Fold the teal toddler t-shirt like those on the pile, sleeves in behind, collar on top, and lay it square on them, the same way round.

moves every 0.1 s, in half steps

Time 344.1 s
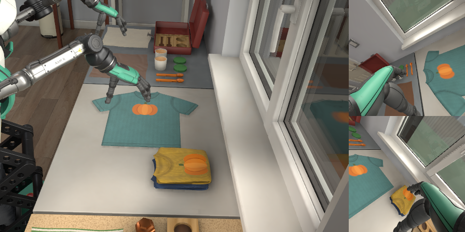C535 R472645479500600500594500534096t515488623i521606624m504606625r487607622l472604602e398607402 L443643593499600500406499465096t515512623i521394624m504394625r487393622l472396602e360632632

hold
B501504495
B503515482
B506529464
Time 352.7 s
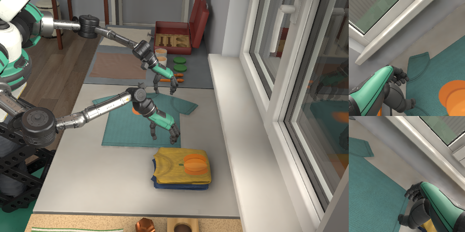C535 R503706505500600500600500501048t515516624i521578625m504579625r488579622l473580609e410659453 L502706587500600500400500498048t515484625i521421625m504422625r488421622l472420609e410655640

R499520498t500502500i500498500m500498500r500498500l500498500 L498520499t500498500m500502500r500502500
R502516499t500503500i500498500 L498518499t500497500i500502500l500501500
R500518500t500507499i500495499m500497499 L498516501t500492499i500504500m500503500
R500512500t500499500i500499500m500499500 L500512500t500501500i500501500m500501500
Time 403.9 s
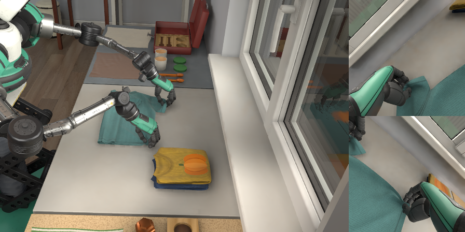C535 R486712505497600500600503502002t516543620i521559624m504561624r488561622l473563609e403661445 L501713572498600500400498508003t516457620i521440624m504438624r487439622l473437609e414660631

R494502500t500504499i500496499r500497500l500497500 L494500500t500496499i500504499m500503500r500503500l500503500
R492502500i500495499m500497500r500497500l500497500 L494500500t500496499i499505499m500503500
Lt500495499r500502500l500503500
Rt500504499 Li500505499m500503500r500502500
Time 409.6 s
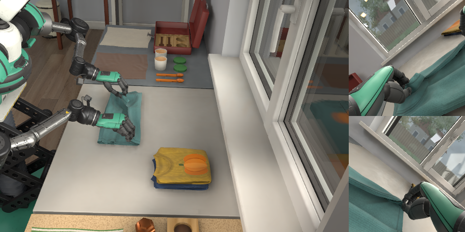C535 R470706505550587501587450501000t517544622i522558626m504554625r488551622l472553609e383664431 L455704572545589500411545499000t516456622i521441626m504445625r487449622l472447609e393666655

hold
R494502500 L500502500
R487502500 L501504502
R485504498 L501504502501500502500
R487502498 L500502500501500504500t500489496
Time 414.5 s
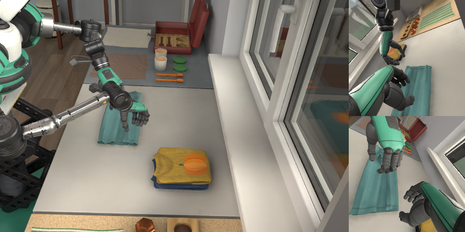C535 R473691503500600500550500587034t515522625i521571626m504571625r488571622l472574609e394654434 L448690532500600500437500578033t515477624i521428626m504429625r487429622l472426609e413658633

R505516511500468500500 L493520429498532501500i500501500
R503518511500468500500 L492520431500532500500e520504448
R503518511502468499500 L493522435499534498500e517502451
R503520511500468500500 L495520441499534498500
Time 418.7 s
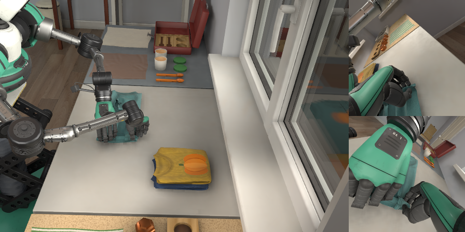C535 R474711510500600502507498600006t516540621i521560623m504563624r488562622l472564609e403663446 L444712510500600501482499598007t517459620i521439623m504437623r487438622l472436610e416667613

R501502504t500505499i500496500m500498500r500497500 L500504508i499504500m500502501r500502500l500502500
R500502506i500496500m500497500l500498500 L498504509t500496499m500502500r500502500l500502500
R500502508t501506498i500495499r500498500l500498500 L498504509i500504499m500502500
Ri500495499m500497500r500498500l500497500 L498506509t500495499i500504499m500503500r500502500l500502500
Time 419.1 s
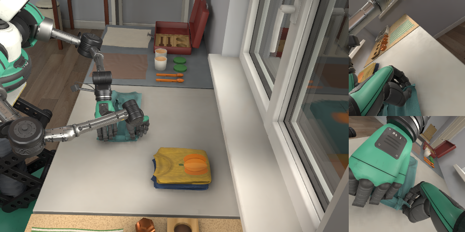C535 R474711511500600502507498600004t516541621i521558624m504561624r488559622l472561609e403663446 L444712511500600501482499598004t516458620i521441624m504438623r487440622l472438609e416667614

R501504504t501507498i500495499m500497499r500497500 Li500505499r500502500
Ll500502500
Rt500508497i500495498l501499500 Lt500495499i500505499m500503500r500502500
Rt500509497i500494498r500499500l500498500 L501506502t500494498i500505498l500502500
Li500506499m500503500r500502500
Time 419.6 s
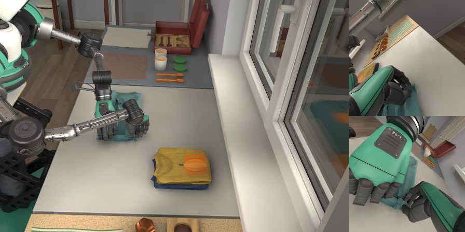C535 R474711511500600502507498600003t516540622i521557624m504559624r488556622l472558609e403663447 L444712511500600501482499598002t516458621i521442624m504440624r487443622l472441609e416667615

Rl500499500 Lt501493498l501502500
Rm500498499r500499500 Lm500503499
Lt501492497i499507498m500504499r500502500l500502500
Rm500497500
hold
Lt501491497
Rt500510497l500499500 Lm501504499
R501502502i499493498 L501504504r500501500
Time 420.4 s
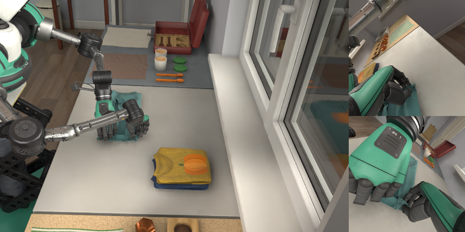C535 R474711512500600502507498600002t516541622i521557624m504558625r488555622l472557609e403663447 L443712511500600501482499598001t516458622i520442625m504441624r487445622l472443609e416667615

R501494502r500499500 L501496504i500508497l500501500
R501484504m500497499l500499500 L500486506500500500500m500504499
R500472506i500492498 L500474506r500501500
R498466509498500499500t501510497r500499500 L500466508498500501500t501490497
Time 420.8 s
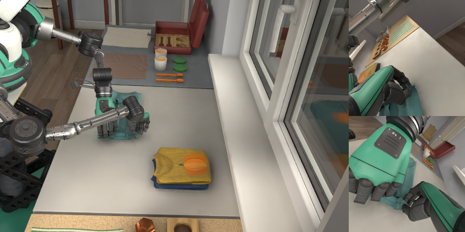C535 R474707513500600501507499600001t516541622i521558625m504558625r488554622l472556609e404662447 L444708512500600501482499598001t516458622i521442625m504442625r487446622l472444609e416666616

R497464509t501510496i500491497m501497499l500499500 L500462508498500501500e505480511
R497462511498500501500t501511496m501496499r500499500 L502462512m500504498
R499456517r500499500l500499500 L501456516t501490496i500509497r500501500l500501500
R499452523i499491497 L499452523m500505498
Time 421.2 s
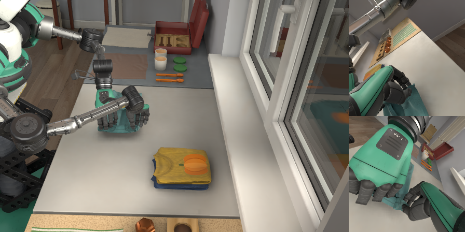C535 R474699515500600500507500600001t516541623i521558625m504557625r488553622l472555609e405660447 L444700515500600500482500598000t516457622i521442625m504442625r487447622l472445609e417662618

R499446532r500499500e518476511 L499446532
R499444540i499490497 L499444538
R499444544l500499500 L499446544
R499452544t501512496 L497452545
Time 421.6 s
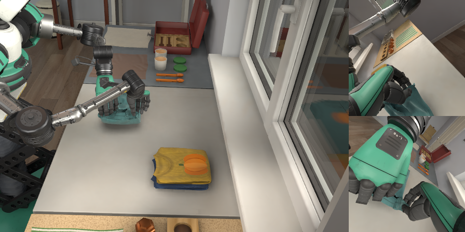C535 R474689523500600500507500600001t516541623i520557626m504557625r488552622l472554609e409656450 L444689523500600500482500598000t516458622i521442625m504443625r487447622l472445609e417658624

R499458544r500499500 L499458544
R498464542m500496498 L498464542
R498468542t501513495i500490496 L499470544
R498474542i500489496l501499500 L497474540
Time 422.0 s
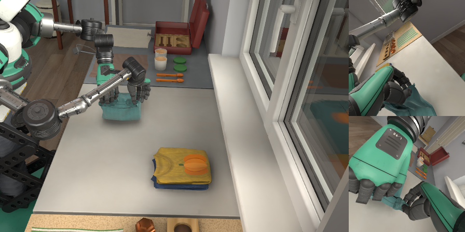C535 R474682531500600500507500600001t516541623i521557626m504557625r488551622l472554609e413653455 L444683531500600500482500598000t516458622i521442625m504443625r487447622l472445609e415656631

R498484528 L500484527
L499494511500500500500
R500500500
hold
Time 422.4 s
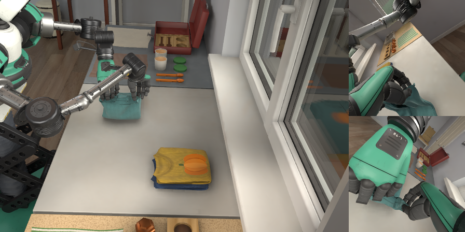C535 R474680534500600500507500600001t516541623i521557626m504557625r488551622l473553609e414652457 L444681534500600500482500598000t516458622i521442625m504443625r487447622l472445609e414655634

hold
hold
hold
R499490523498500501500 L499490523496500499500e487494525
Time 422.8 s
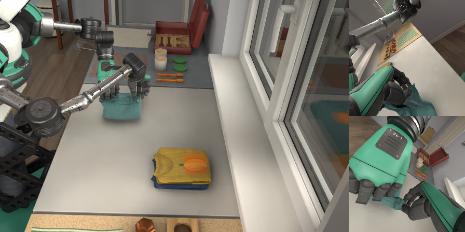C535 R474680534500600500507500600001t516541623i521557626m504557625r488551622l473553609e414652457 L444681534500600500482500598000t516458622i521442625m504443625r487447622l472445609e414655634

R497484545496500499500 L497482547493500498500e474494547
R496480562 L498482563491500498500e463500559
R497488561496500499500 L498490563489500499500e460506556
R499492559 L499494559489500499500
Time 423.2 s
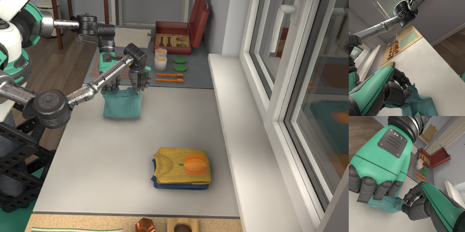C535 R474677546500600497507503600001t516541623i521557626m504557625r488551622l473553609e418650464 L444678546501600493481507598000t516458622i521442625m504443625r487447622l472445609e408655644

R499498559498500501500 L497498559491500498500
R497504559496500499500 L497504561491500498500
R496510564 L499512565489500499500
R496520564496500499500e512494548 L499520565489500497500
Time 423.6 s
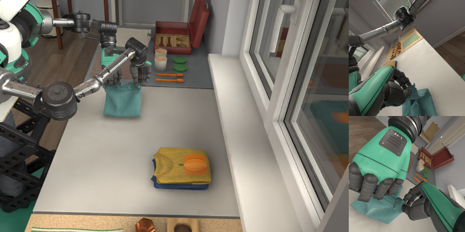C535 R473679558500600495507505600001t516541623i521557626m504557625r488551622l473553609e422649474 L443680558502599486482514597000t516458622i521442625m504443625r487447622l472445609e398656655

R498528563496500499500 L499528565489500497500
R498532557496500499500 L497534559489500497500
R497534553496500499500 L497536553489500499500
R497532545496500499500 L497534547492500500500
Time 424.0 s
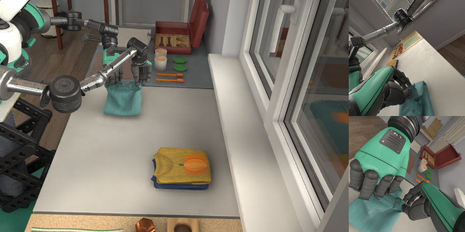C535 R473685569499600491507509599001t516541623i521557626m504557625r488551622l473553609e423649484 L443686569504598478482522596000t516457622i521442625m504443625r487447622l472445609e386658664

R497530540 L499530540494500500500
R498530534498500499500 L500530535496500499500
R499530532 L500530534496500499500
R499528532498500499500 L500530534496500499500
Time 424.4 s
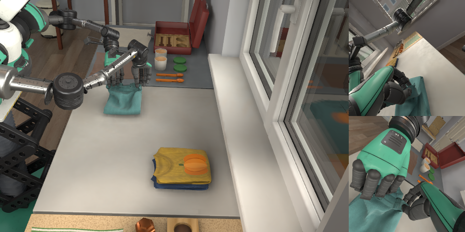C535 R473691576499599489507511599001t516541623i521557626m504557625r488551622l473553609e424651491 L443692576505597475482526595000t516457622i521442625m504443625r487447622l472445609e379658667

R498530530498500499500 L497532532496500499500
R497530526496500501500 L497532526496500499500
R498532521 L499532523496500499500
R499532519498500501500 L499532517496500499500
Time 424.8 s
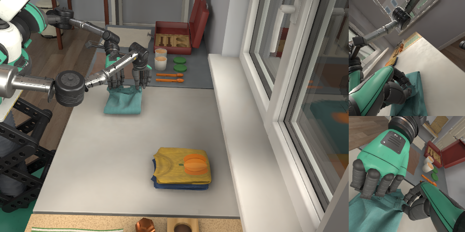C535 R473698581498599487507513599001t516541623i521557626m504557625r488551622l473553609e423652498 L443699581505596471482529594000t516457622i521442625m504443625r487447622l472445609e374658669

R500530513498500499500 L500532513496500499500
R500518506 L500520506
hold
L500500500
hold
